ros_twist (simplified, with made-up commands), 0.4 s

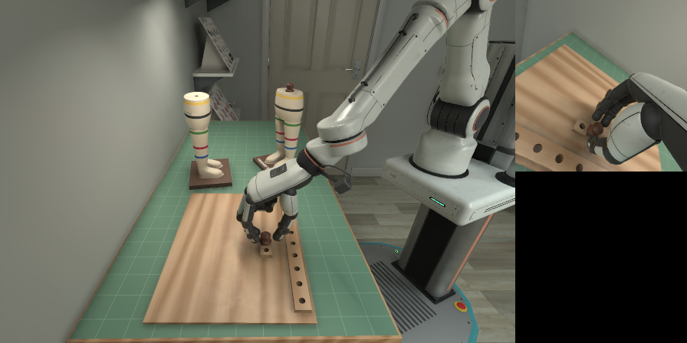R 702 39 47, 5 -1 -100, 91 -42 5, 30, tips 21 41 177, 33 92 178, 9 91 178, -14 57 94, -30 55 85. Base. Camera 911 464 492, -34 -79 -50, -92 39 1

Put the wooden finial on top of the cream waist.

twist: {linear: {x: -0.001, y: 0.002, z: 0.000}, angular: {x: 0.00, y: 0.00, z: 0.00}}
gripper: {position: 0.015}
thumb: {thumb_x: 0.000, thumb_y: 0.008, thumb_z: 0.000}
index: {index_x: 0.000, index_y: -0.014, index_z: 0.000}
middle: {middle_x: 0.000, middle_y: -0.016, middle_z: 0.000}
ring: {ring_x: 0.000, ring_y: 0.000, ring_z: 0.000}
little: {little_x: 0.000, little_y: 0.000, little_z: 0.000}
cmd_vel: {linear: {x: 0.000, y: 0.000}, angular: {z: 0.000}}
